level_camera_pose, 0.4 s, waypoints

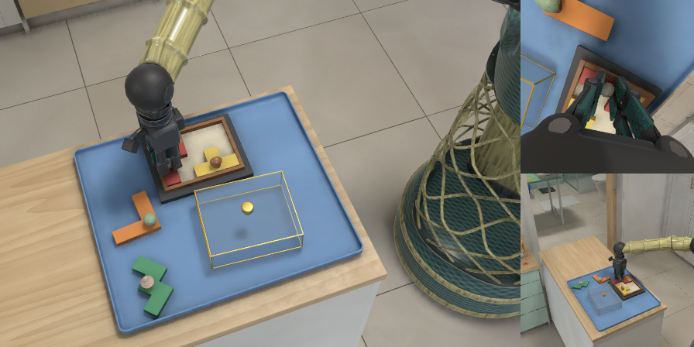R -201 1159 787, 1 100 -1, -51 2 86, 19. Camera 2034, 0 84 55, 100 0 0
R450790447501600499449502586019

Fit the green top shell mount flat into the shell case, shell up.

R450789447501600499449501586033
